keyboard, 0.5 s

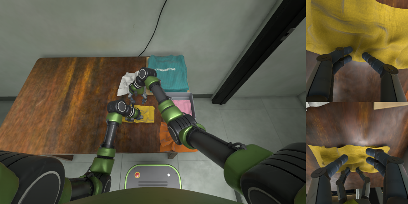R -95 795 461, 2 99 -15, 100 -2 0, 40, tips 0 -29 146, 12 28 146, -12 28 147. L -120 841 356, -5 99 15, 100 5 0, 21, tips 0 20 145, 12 -18 147, -12 -19 147. Base. Head 0 60. Camera 859, 0 87 50, 100 0 0

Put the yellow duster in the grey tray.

R> x1 L> a7 r1 x18 thumb 0 -7 0 index 0 8 0 middle 0 7 0
